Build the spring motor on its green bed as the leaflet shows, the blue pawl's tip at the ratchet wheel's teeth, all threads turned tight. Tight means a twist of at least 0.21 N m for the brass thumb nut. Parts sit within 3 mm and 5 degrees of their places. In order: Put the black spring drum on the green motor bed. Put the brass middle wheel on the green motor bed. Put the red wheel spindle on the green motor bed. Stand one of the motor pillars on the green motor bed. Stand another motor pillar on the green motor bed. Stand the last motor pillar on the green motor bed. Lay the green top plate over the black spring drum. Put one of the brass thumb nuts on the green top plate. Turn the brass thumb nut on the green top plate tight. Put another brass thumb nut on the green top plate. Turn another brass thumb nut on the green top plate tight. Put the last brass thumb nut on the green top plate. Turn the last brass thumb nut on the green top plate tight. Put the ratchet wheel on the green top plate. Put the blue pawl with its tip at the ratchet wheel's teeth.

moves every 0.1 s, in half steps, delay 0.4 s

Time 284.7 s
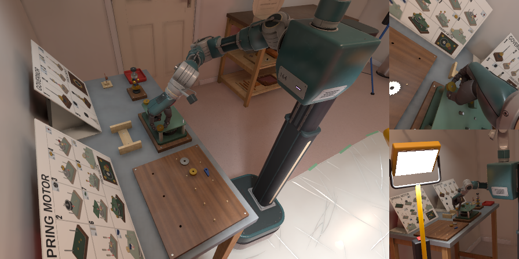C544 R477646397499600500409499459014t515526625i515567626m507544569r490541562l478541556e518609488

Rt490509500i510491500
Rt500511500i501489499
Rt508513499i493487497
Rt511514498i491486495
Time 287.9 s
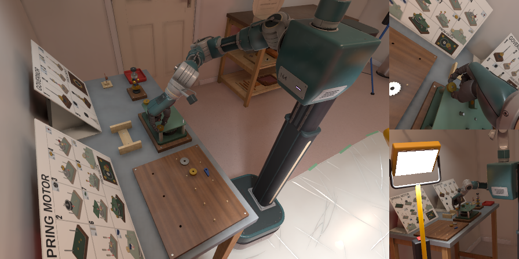C544 R477646396500600499409499459006t504532624i526561626m507544569r490541562l478541556e518609487

Rt504500500i498501500
Rt502497500i498504500
Rt502495500i499505500
Rt498497499i502503499
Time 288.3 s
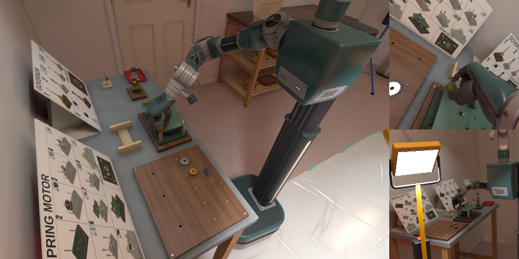C544 R477646396499600500409499459011t511528625i518564625m507544569r490541562l478541556e518609488

Rt490500499i509500499
Rt484505500i515495500
Rt484508500i515492500
Rt492509500i508491500
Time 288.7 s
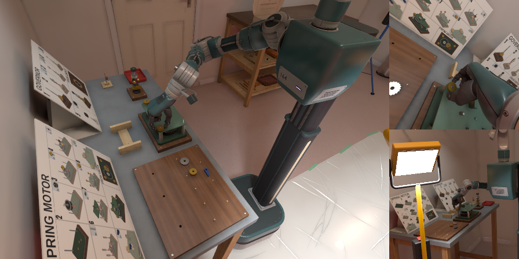C544 R477646396499600500409499459016t516525625i515568626m507544569r490541562l478541556e518609487

Rt502511499i499489498
Rt509514499i493487497
Rt510513498i492487496
Rt512508499i494490497
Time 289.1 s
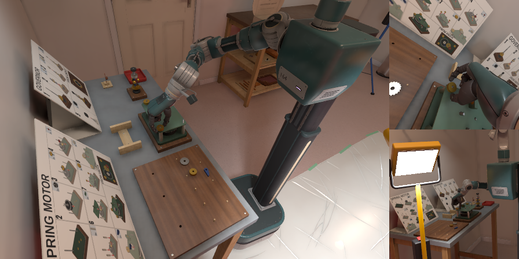C544 R477646396500600500409499459013t501527625i529565625m507544569r490541562l478541556e518609487

Ri494491497
Rt513508498i494491496
Rt513509497i493491495
Rt513510497i492490495
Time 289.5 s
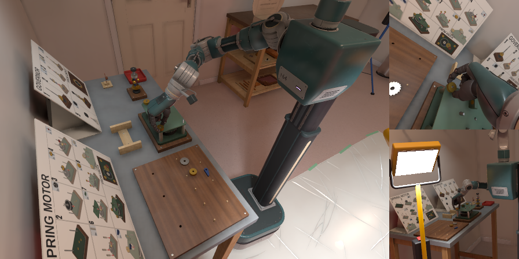C544 R477646396500600500409499459002t501535624i529558625m507544569r490541562l478541556e518609487

Rt513511496
Rt512513496i494488496
Rt511515495
hold
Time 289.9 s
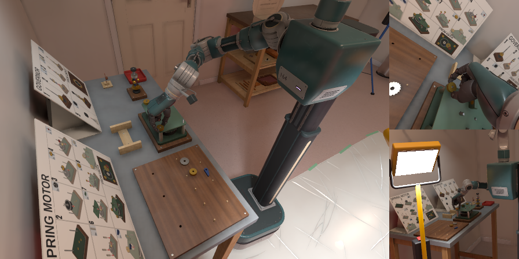C544 R477646396499600499409499459007t505531624i526561626m507544569r490541562l478541556e518609487

Rt503498500i498503500
Rt502495500i499505500
Rt499496500i500505500
Rt492498500i506502500
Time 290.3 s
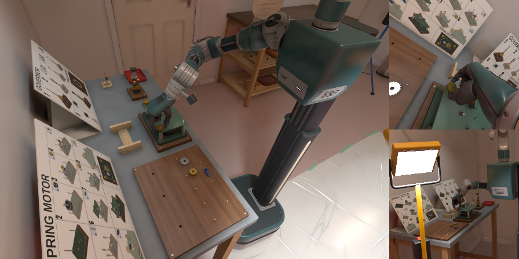C544 R477646396500600500409499459012t512528625i517564625m507544569r490541562l478541556e518609487

Rt485503500i513497500
Rt483507500i516493500
Rt488509500i511491500
Rt498511500i503490499
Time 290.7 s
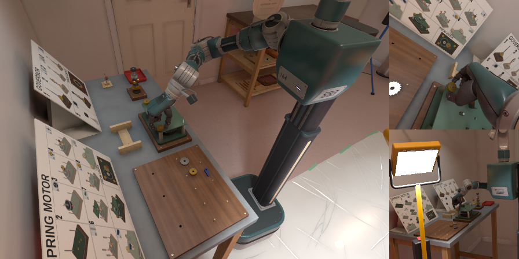C544 R477646396499600500409499459018t516524624i515569625m507544569r490541562l478541556e518609487

Rt507513499i495488497
Rt512514498i492486496
Rt512508499i493490497
Rt512507499
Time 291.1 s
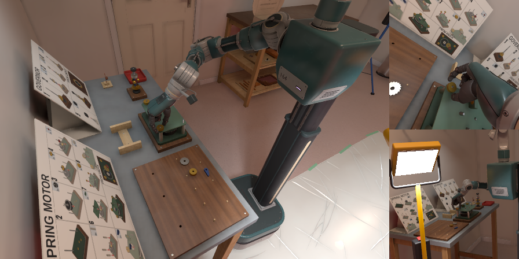C544 R477646396500600500409499459010t499528625i531564626m507544569r490541562l478541556e518609487

Rt512507499i493491496
Rt512509497
Rt513510497i493490495
Rt513511496i493489495
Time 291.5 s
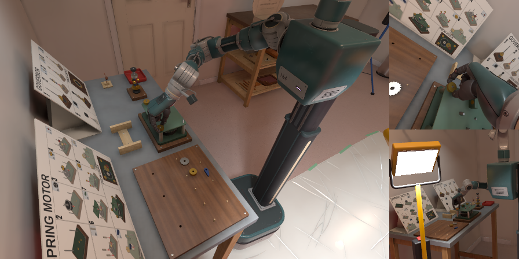C544 R477646396500600500409499459002t501535624i529559626m507544569r490541562l478541556e518609487

Rt513513496
Rt512514496i495487496
hold
Rt504499499i497502500
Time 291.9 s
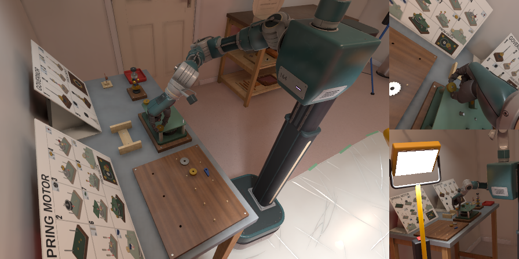C544 R477646396499600499409499459007t505531625i525561626m507544569r490541562l478541556e518609487

Rt502496500i499504500
Rt501495499i500505499
Rt496497500i504503500
Rt488501500i511499500
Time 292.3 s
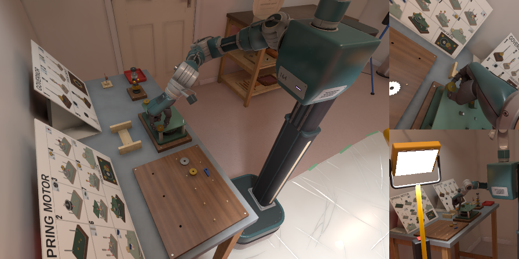C544 R477646397499600500409499459012t515528625i515565626m507544569r490541562l478541556e518609488

Rt483506500i515494500
Rt485509500i514492500
Rt494510499i506491499
Rt504512499i498489498
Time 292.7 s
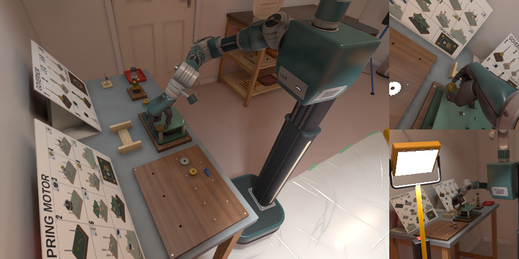C544 R477646396499600500409499459018t516524624i515569625m507544569r490541562l478541556e518609487

Rt510514498i492486496
Rt512508500
Rt512507500i494490497
Rt512507499i494491496
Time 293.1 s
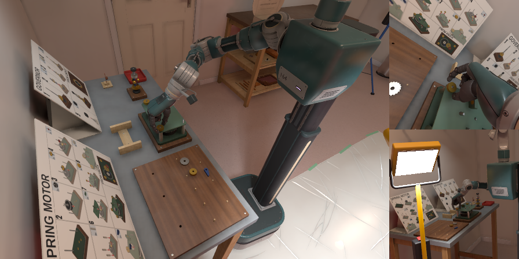C544 R477646396500600500409499459010t498529625i531563626m507544569r490541562l478541556e518609487

Rt512508498i493491496
Rt513509497i493490495
Rt513511496i493489495
Rt513512496i493489496
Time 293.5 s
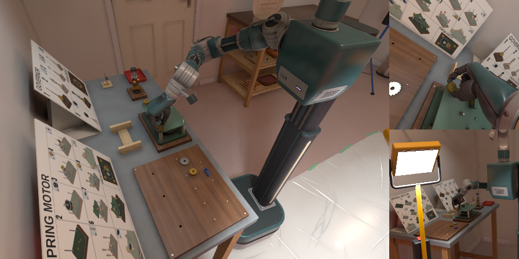C544 R477646396499600500409499459003t502534625i529559625m507544569r490541562l478541556e518609487

Rt512513496i494488496
Rt511515496
Rt505500500i497501500
Rt503497500i499503500
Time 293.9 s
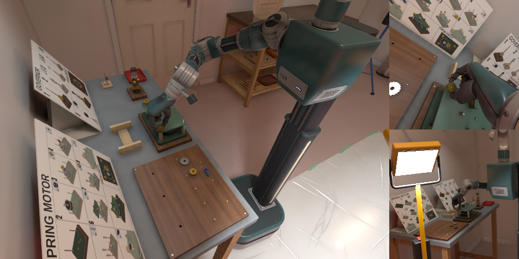C544 R477646396500600500409499459008t506530625i524562625m507544569r490541562l478541556e518609487

Rt502495500i499505500
Rt499496499i501503499
Rt491499500i507501500
Rt485504500i514496500
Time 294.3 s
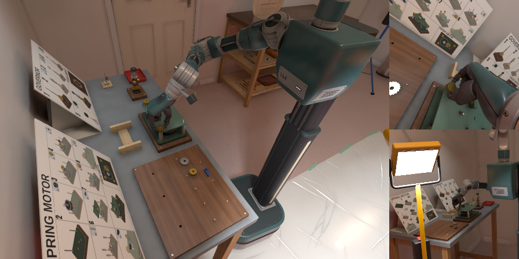C544 R477646397499600500409499459012t514528625i516565626m507544569r490541562l478541556e518609488

Rt484508500i516493500
Rt490509500i510491500
Rt500511499i501490498
Rt508513499i494487497
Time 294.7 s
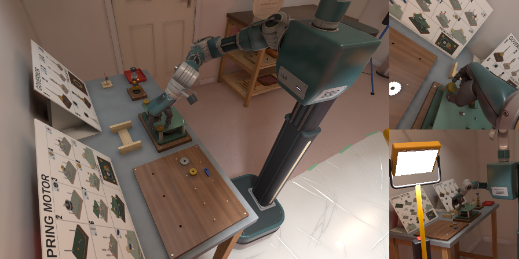C544 R477646396500600500409499459019t514523624i517569625m507544569r490541562l478541556e518609487

Rt511514498i492486496
Rt512508499i494490497
Ri494491496
Rt512508499i493491496
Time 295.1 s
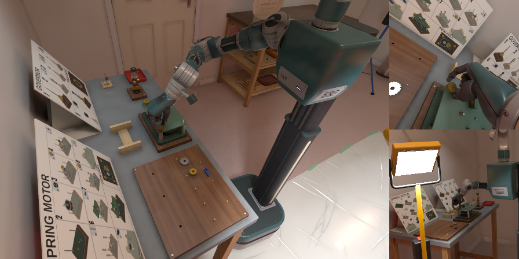C544 R477646396500600500409499459005t499532625i531560625m507544569r490541562l478541556e518609487

Rt512509498i492491496
Rt513510497i493490496
R503500500t513511496i493489495
Rt513513495
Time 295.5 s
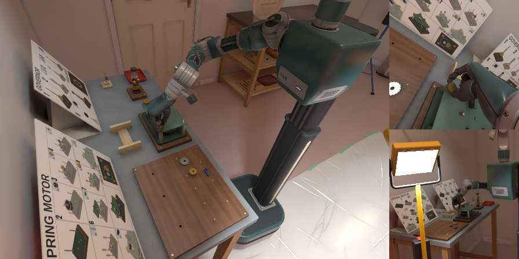C544 R477646396499600499409499459003t502533624i529559625m507544569r490541562l478541556e518609487

Ri496487495
Rt509515495i498486496
Rt503499500i497502500
Rt502496500i499505500
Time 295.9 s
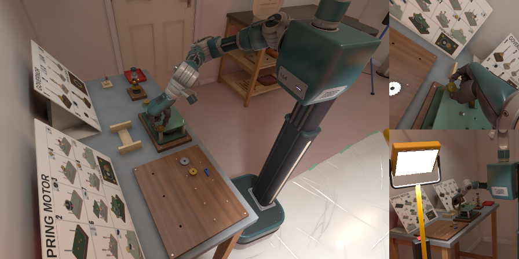C544 R477646396499600500409499459010t508529625i521563626m507544569r490541562l478541556e518609487

Rt500495500
Rt494497500i505502500
Rt487501500i512498500
Rt483507500i516494500
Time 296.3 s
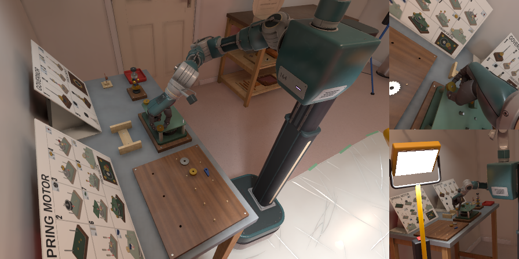C544 R477646397499600500409499459012t516527624i515565625m507544569r490541562l478541556e518609488

Rt487509500i513492500
Rt496510499i505491499
Rt505512499i496488498
Rt511514498i492486496
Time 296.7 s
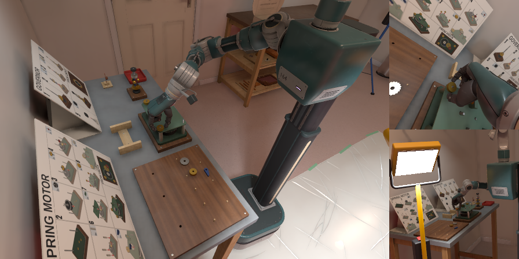C544 R477646396500600500409499459019t513523624i517569625m507544569r490541562l478541556e518609488

Rt512508500i493490497
hold
Rt512508499i494490496
Rt512508498i493490496
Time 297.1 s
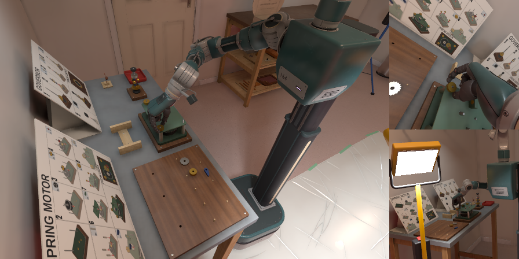C544 R477646396500600500409499459002t500534624i531559625m507544569r490541562l478541556e518609487

Rt513509497i492490495
Rt513510496i492489495
Rt513512496i493488495
Rt512514496
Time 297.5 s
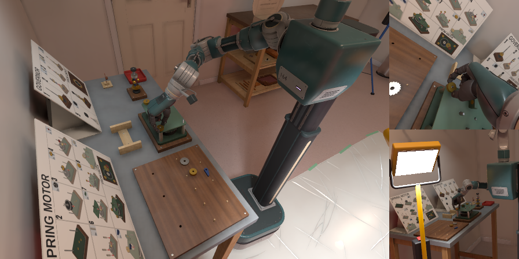C544 R477646396499600499409499459004t503533625i528560626m507544569r490541562l478541556e518609488

Ri498486496
Rt504500499i498501500
Rt502497499i498504500
Rt502495500i499505500
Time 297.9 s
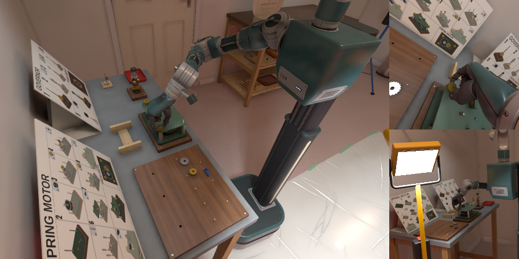C544 R477646396500600500409499459010t508529625i521564626m507544569r490541562l478541556e518609488

Rt497497500i502503500
Rt490500500i509500500
Rt484505500i515495500
Rt484508500i515492500
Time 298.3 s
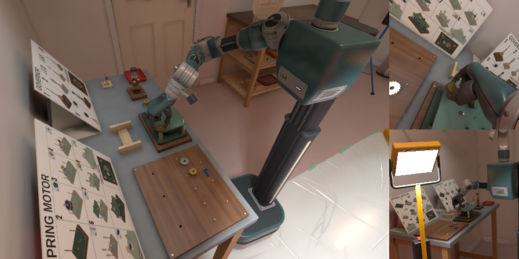C544 R477646397500600500409499459014t515526624i515567626m507544569r490541562l478541556e518609488

Rt491509500i508491499
Rt502511499i499489498
Rt510514498i493487496
Rt511513498i492487496
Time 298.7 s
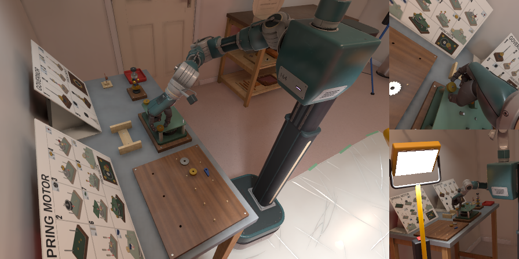C544 R477646396500600500409499459016t507525624i523568626m507544569r490541562l478541556e518609487

Rt512507500i494490497
Rt512507499i494490496
Rt513507498i494490496
Rt513509497i493490495
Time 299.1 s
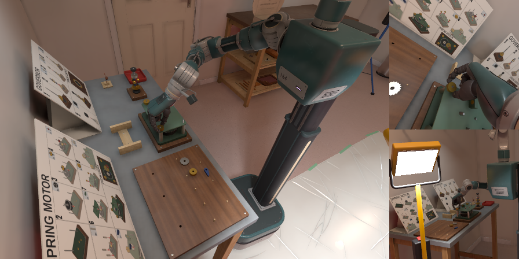C544 R477646396500600500409499459002t500535624i530559625m507544569r490541562l478541556e518609487

Rt513510496i492490495
Rt513511496i493489495
Rt512513496i494488496
Rt511514496
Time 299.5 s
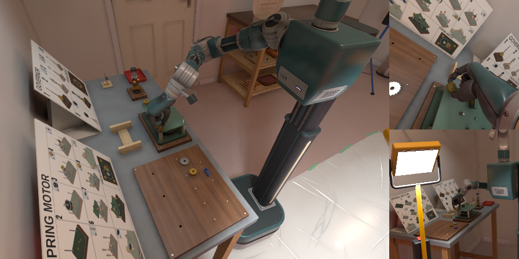C544 R477646396499600499409499459005t503532624i527560626m507544569r490541562l478541556e518609488

Rt509515496
Rt503498500i498502500
Rt501495500i498505500
Rt499495500i499504500
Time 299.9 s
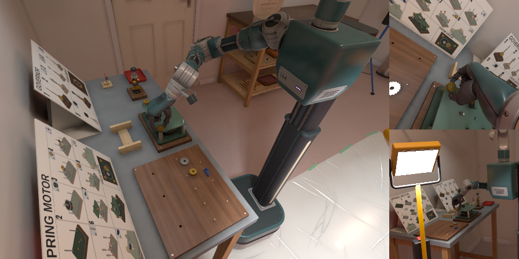C544 R477646397499600500409499459011t511528624i519564625m507544569r490541562l478541556e518609488

R503500497t493498500i506502500
Rt486503500i513497500
Rt483507500i516493500
Rt488509500i511492500
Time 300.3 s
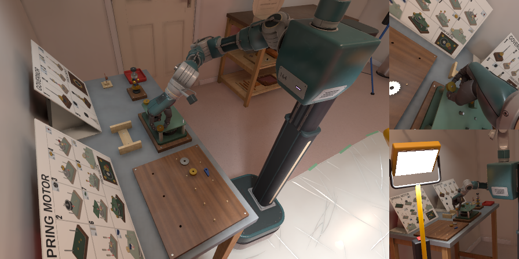C544 R477646397499600500409499459015t515526624i515567626m507544569r490541562l478541556e518609488

Rt498510500i503490499
Rt507513499i495488497
Rt511514498i492486496
Rt512508499i493490497
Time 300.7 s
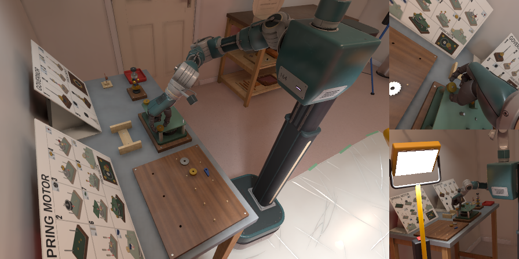C544 R477646396500600500409499459014t503526625i527566626m507544569r490541562l478541556e518609487

Rt512507499
Rt512507499i494491496
Rt513509497i494490495
Rt513510497i493490495
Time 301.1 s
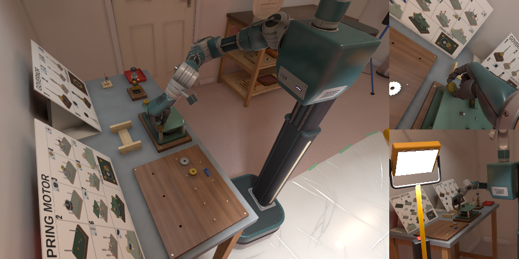C544 R477646396500600500409499459002t500535625i530558625m507544569r490541562l478541556e518609487

Rt513511496i493489495
Rt513513496i494488496
Ri495487496
Rt510515496
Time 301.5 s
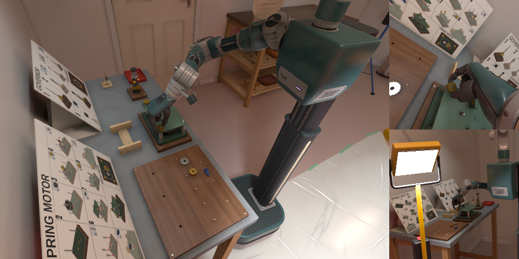C544 R477646396499600499409499459006t504531625i526561626m507544569r490541562l478541556e518609487

Rt504499500i497501500
Rt502496499i499504499
Rt501495499i500505499
Rt496497499i504503499
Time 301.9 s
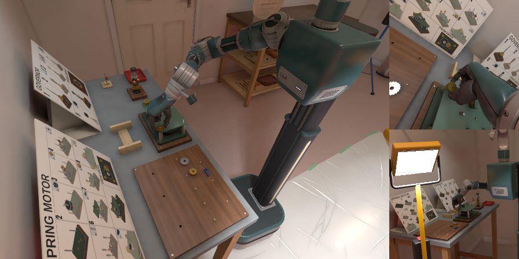C544 R477646397499600500409499459012t512528625i517564626m507544569r490541562l478541556e518609488

Rt488501500i510499500
Rt483506500i515494500
Rt485508500i514492500
Rt494510500i507491500
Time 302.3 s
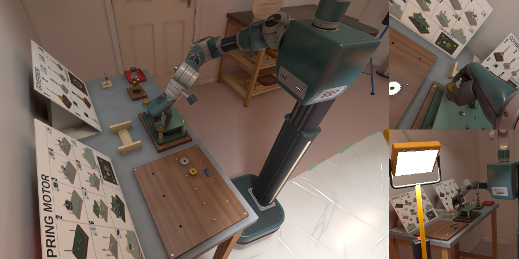C544 R477646396499600500409499459016t516525624i515568625m507544569r490541562l478541556e518609487

Rt504512500i498489499
Rt510514499i492486497
Rt513509500
Rt512508499i494490496
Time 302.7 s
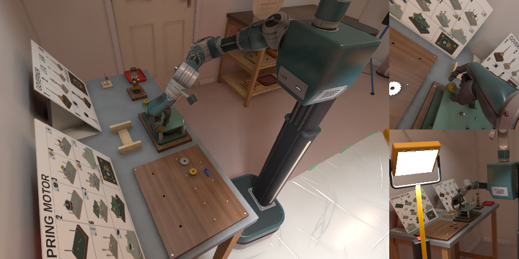C544 R477646396500600500409499459012t500528624i530564625m507544569r490541562l478541556e518609487

Ri494491496
Rt512508497i493490495
Rt513509497i493490495
Rt514510496i493490495
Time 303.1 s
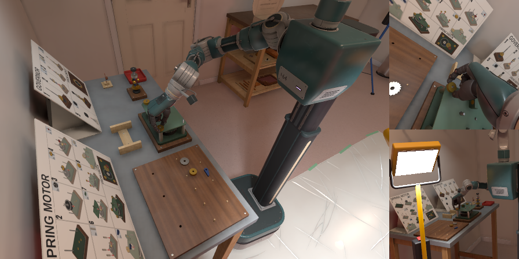C544 R477646396500600500409499459002t501534625i529559626m507544569r490541562l478541556e518609487

Rt513512496i493489495
Rt513513496i494488496
hold
Rt506500500i497501500
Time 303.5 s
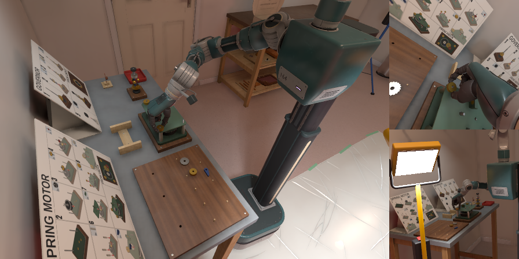C544 R477646396500600500409499459006t504532624i526561626m507544569r490541562l478541556e518609487

Rt504497500i498503500
Rt503495500i498505500
Rt499497500i501503500
Rt491499500i508501500
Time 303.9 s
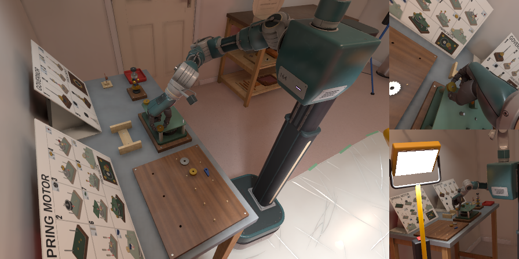C544 R477646396500600500409499459012t512528624i517564625m507544569r490541562l478541556e518609488

Rt485504500i514496500
Rt484508500i516493500
Rt490509499i510492499
Rt500511499i501490498
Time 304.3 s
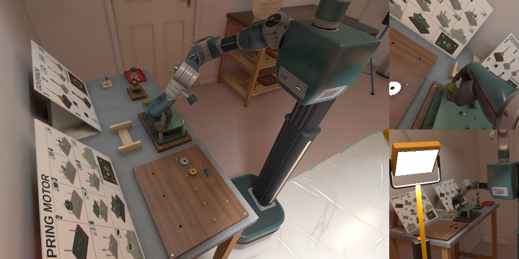C544 R477646396499600500409499459018t516524624i515569626m507544569r490541562l478541556e518609487

Rt508513499i493487497
Rt511513498i492486496
Rt511508500i494490498
Ri495491497
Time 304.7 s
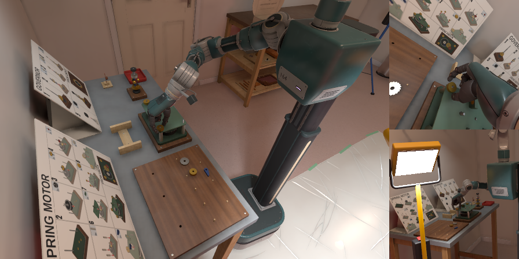C544 R477646396500600500409499459012t500528625i530564626m507544569r490541562l478541556e518609487

Rt511507499i494491496
Rt511508499
Rt512508498i494490496
Rt512509498i495490496
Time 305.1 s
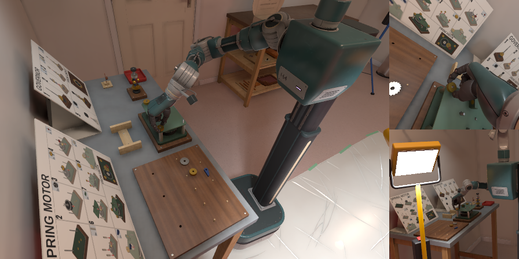C544 R477646396499600500409499459002t501535624i529558625m507544569r490541562l478541556e518609487

Ri495490496
Rt512510498
Ri496490496
Rt502497500i500503500
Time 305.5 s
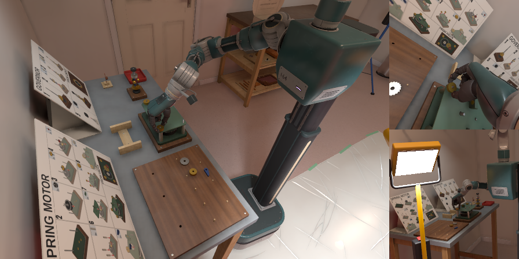C544 R477646396499600499409499459005t502533624i526560625m507544569r490541562l478541556e518609487

Rt500495500i501505500
Rt499495500i502505500
Rt497498500i504501500
Rt495502500i506498500
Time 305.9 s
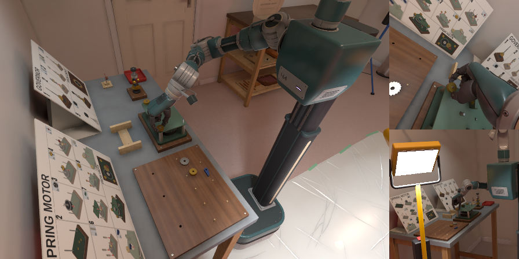C544 R477646396499600499409499458007t504531624i524562625m507544569r490541562l478541556e518609488

Rt493505500i506495500
Rt495506500i504495500
Rt501507500i500493499
Rt508511500i495489498
